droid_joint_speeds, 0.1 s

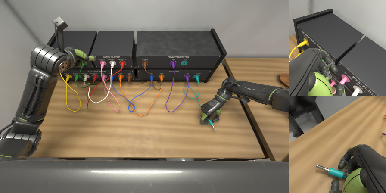R joints 63 51 -105 62 -52 84 85, 316 -350 -3, -51 -12 -85, -23 97 0, 14, tips 18 26 106, 18 67 108, 6 44 74, -10 40 66, -21 39 59. L joints 27 36 -15 126 21 -92 105, 526 238 268, 54 -52 -66, -56 -81 18, 15, tips 17 -26 107, 17 -68 108, 6 -44 74, -10 -40 66, -21 -39 59. Torso joints 444. Base. Head 0 58. Camera 91 0 638, 52 0 -85, 0 -100 0

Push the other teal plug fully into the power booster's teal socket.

[-0.02, -0.03, 0.00, -0.06, 0.01, 0.01, -0.04, 0.85, 0.000, 0.000, 0.000, 0.000, 0.000, 0.000, 0.000, 0.000, 0.000, 0.000, 0.000, 0.000, 0.000, 0.000, 0.000, 0.00, 0.00, 0.00, -0.01, 0.00, 0.00, 0.00, 0.84, 0.000, 0.000, 0.000, 0.000, 0.000, 0.000, 0.000, 0.000, 0.000, 0.000, 0.000, 0.000, 0.000, 0.000, 0.000, 0.000, 0.000, 0.000, 0.00, 0.00, 0.00]
